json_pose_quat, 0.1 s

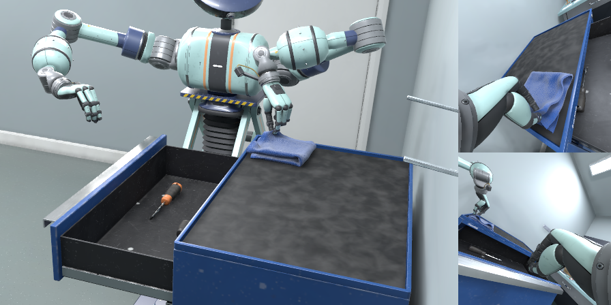R 574 -217 227, 30 64 -71, 31 64 70, 0, tips 15 41 124, 22 51 126, 4 50 125, -12 51 122. L 403 270 208, 1 2 -100, -67 -74 -2, 0, tips 16 -37 123, 17 -54 124, 6 -45 63, -10 -43 56. Camera 1979 574 779, -89 -25 -38, -29 96 6
{"right": {"position": [0.574, -0.217, 0.227], "rotation": [0.084, 0.206, 0.901, 0.372], "gripper": 0.000, "thumb": [0.015, 0.041, 0.124], "index": [0.022, 0.051, 0.126], "middle": [0.004, 0.050, 0.125], "ring": [-0.012, 0.051, 0.122]}, "left": {"position": [0.403, 0.270, 0.208], "rotation": [0.011, -0.933, 0.360, 0.000], "gripper": 0.000, "thumb": [0.016, -0.037, 0.123], "index": [0.017, -0.054, 0.124], "middle": [0.006, -0.045, 0.063], "ring": [-0.010, -0.043, 0.056]}}

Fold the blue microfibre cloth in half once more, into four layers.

{"right": {"thumb": [0.015, 0.045, 0.123], "index": [0.020, 0.048, 0.124], "middle": [0.004, 0.050, 0.124], "ring": [-0.012, 0.052, 0.122]}, "left": {"position": [0.403, 0.269, 0.215], "thumb": [0.017, -0.046, 0.120], "index": [0.018, -0.046, 0.121], "ring": [-0.010, -0.042, 0.056]}}
